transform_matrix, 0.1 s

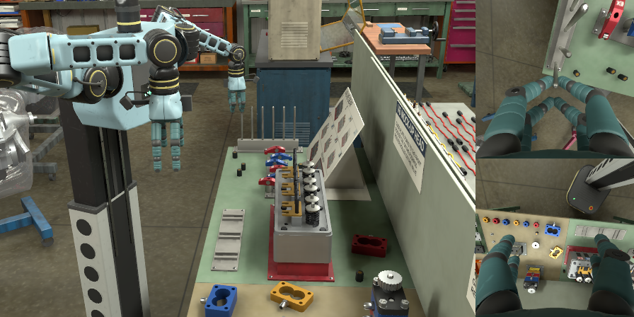R 329 -289 399, 0 0 -100, -44 90 0, 112, tips 19 -66 131, 19 66 131, -19 66 131, -19 -66 131. L 52 651 176, 0 0 -100, 58 -82 0, 3, tips 19 11 130, 19 -8 131, -19 -7 131, -19 5 130. Base. Camera 896 -1171 831, -39 83 -40, 91 41 -2
right matrix: -0.897 -0.442 -0.001 0.329 -0.442 0.897 0.000 -0.289 0.001 0.000 -1.000 0.399; gripper: 0.112; thumb: 0.019 -0.066 0.131; index: 0.019 0.066 0.131; middle: -0.019 0.066 0.131; ring: -0.019 -0.066 0.131
left matrix: 0.817 0.577 0.001 0.052 0.577 -0.817 -0.004 0.651 -0.002 0.004 -1.000 0.176; gripper: 0.003; thumb: 0.019 0.011 0.130; index: 0.019 -0.008 0.131; middle: -0.019 -0.007 0.131; ring: -0.019 0.005 0.130
base: 0.000 0.000 0.000

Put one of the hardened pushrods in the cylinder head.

right matrix: -0.897 -0.442 -0.001 0.329 -0.442 0.897 0.002 -0.289 0.000 0.002 -1.000 0.399
left matrix: 0.817 0.577 0.001 0.052 0.577 -0.817 -0.004 0.647 -0.001 0.004 -1.000 0.199; gripper: 0.000; thumb: 0.019 0.003 0.127; index: 0.019 0.004 0.125; middle: -0.019 0.005 0.125; ring: -0.019 -0.006 0.125
